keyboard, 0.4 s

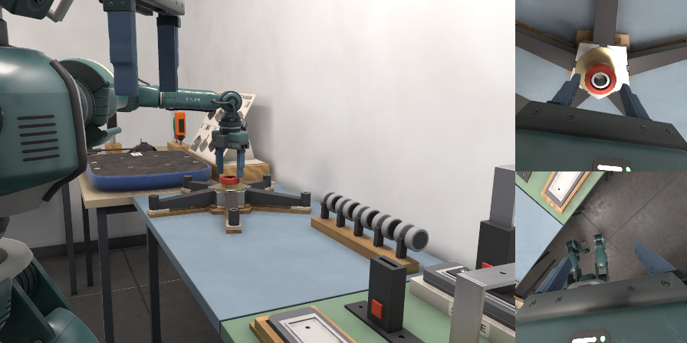R -112 6 497, 0 100 0, -14 0 -99, 110. L -81 280 1372, -1 100 -1, 78 0 -63, 70. Base. Camera 391, 0 20 98, 100 -1 0

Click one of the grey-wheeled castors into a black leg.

L> a1 r44
